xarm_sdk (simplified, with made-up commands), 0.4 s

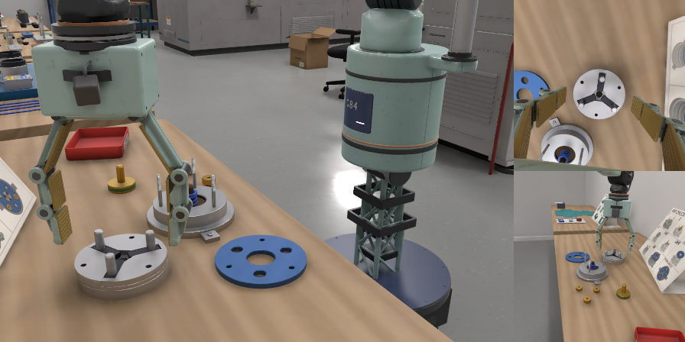R 968 537 916, 1 0 -100, 86 -51 0, 136. Camera 1084 1135 1231, -44 -82 -37, -88 48 -1
arm.set_servo_cartesian([968.0, 537.1, 915.6, 179.8, -0.4, 59.4])
arm.set_gripper_position(659)

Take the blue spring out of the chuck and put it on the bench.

arm.set_servo_cartesian([949.5, 522.7, 979.3, 180.0, 0.2, 59.4])
arm.set_gripper_position(465)
